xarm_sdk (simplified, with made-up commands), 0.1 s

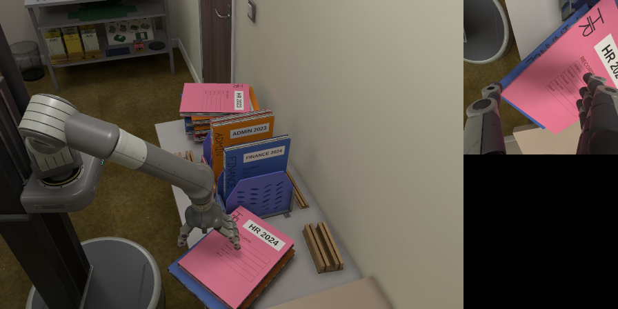R 540 -180 148, 7 1 -100, 100 5 7, 152, tips 0 -89 177, 30 90 178, 0 90 178, -30 90 178. Base. Camera 578 -915 1181, 3 74 -67, 100 -3 1
arm.set_servo_cartesian([539.7, -179.9, 148.5, 175.9, -0.2, 92.7])
arm.set_gripper_position(850)
arm.move_thumb(0.0, -89.1, 177.4)
arm.move_index(30.3, 89.9, 178.4)
arm.move_middle(0.0, 89.6, 178.2)
arm.move_ring(-30.3, 89.8, 178.1)
base.move(0.0, 0.0, 0.0)

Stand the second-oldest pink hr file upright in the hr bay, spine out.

arm.set_servo_cartesian([539.1, -185.4, 130.6, 176.2, 0.0, 95.1])
arm.move_thumb(0.0, -93.4, 175.9)
arm.move_index(30.3, 90.2, 178.5)
arm.move_middle(0.0, 90.4, 178.1)
arm.move_ring(-30.3, 90.0, 178.5)
